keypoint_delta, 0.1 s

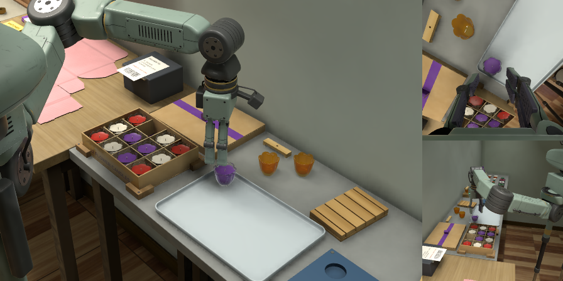R 20 781 1085, 0 100 0, -23 -1 -97, 54. Base. Camera 877, 0 58 82, 100 0 0

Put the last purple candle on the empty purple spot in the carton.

R511519497498500501506500499
